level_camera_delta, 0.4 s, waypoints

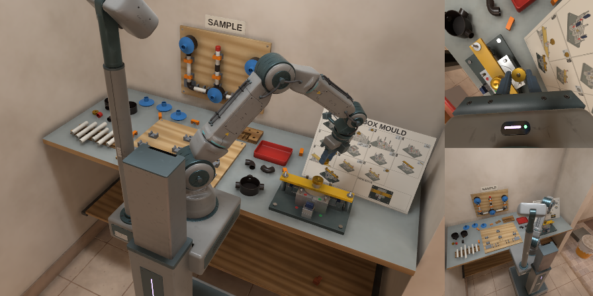R 420 856 1142, -19 97 16, 79 5 61, 32. Base. Camera 1868, 2 58 81, 100 -4 0

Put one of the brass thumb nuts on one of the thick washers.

R563497409502481497490 B500500500
